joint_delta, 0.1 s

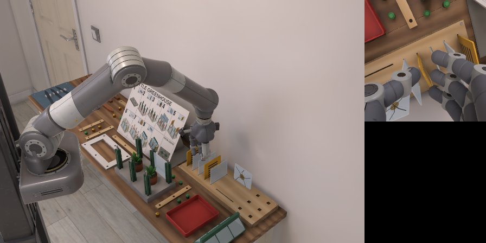R joints 18 47 31 94 -38 53 -78, 646 69 989, 0 9 -100, 7 99 9, 14, tips 0 -19 176, 30 17 178, 0 18 178, -30 17 178. Torso joints 876. Camera 222 -1130 2026, 23 79 -57, 96 -29 -2

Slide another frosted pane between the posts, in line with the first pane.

R505562516401452569318499t500500500i500500500m500500500r500500500
